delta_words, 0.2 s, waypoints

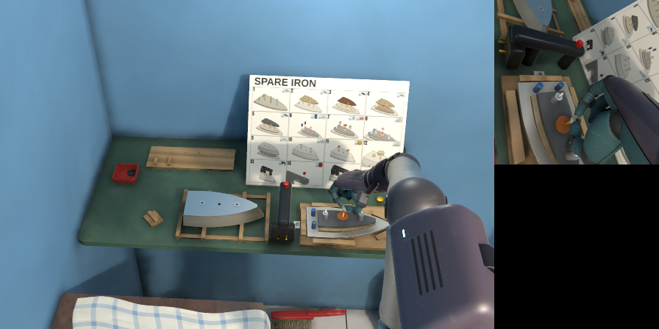R 244 1099 1042, -3 100 3, -71 -5 70, 2, tips 17 34 106, 18 58 108, 7 45 63, -10 42 56, -22 42 51. Base. Camera 2014, 0 67 74, 100 0 0

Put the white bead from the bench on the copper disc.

R left 2 down 2 near 1 ccw 1 close 2t500505498i501495498m500500500r500500500l501499500
